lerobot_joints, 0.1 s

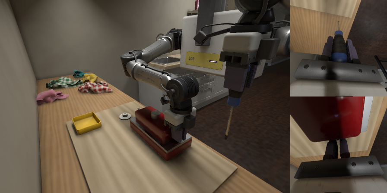R joints 77 -7 -93 82 77 -87 1, 431 166 97, 0 0 -100, -100 3 0, 9. L joints 94 65 -75 123 102 -104 149, 407 303 317, 0 0 -100, -100 3 0, 29. Torso joints 383. Base. Camera 761 436 427, -53 -75 -40, -80 59 -3
{"right_j1.pos": 76.8, "right_j2.pos": -6.9, "right_j3.pos": -93.1, "right_j4.pos": 81.9, "right_j5.pos": 77.0, "right_j6.pos": -86.9, "right_j7.pos": 1.2, "right_grip.pos": 10, "left_j1.pos": 94.2, "left_j2.pos": 64.8, "left_j3.pos": -75.2, "left_j4.pos": 123.5, "left_j5.pos": 102.1, "left_j6.pos": -104.4, "left_j7.pos": 148.7, "left_grip.pos": 31, "t1.pos": 383.4, "forward.pos": 0.0, "left.pos": 0.0, "turn_left.pos": 0.0}

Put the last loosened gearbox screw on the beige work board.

{"right_j1.pos": 77.2, "right_j2.pos": -7.0, "right_j3.pos": -92.6, "right_j4.pos": 84.5, "right_j5.pos": 77.2, "right_j6.pos": -87.8, "right_j7.pos": 3.7, "right_grip.pos": 0, "left_j1.pos": 94.2, "left_j2.pos": 64.9, "left_j3.pos": -75.1, "left_j4.pos": 123.5, "left_j5.pos": 102.1, "left_j6.pos": -104.4, "left_j7.pos": 148.7, "left_grip.pos": 0, "t1.pos": 383.4, "forward.pos": 0.0, "left.pos": -0.2, "turn_left.pos": 0.0}
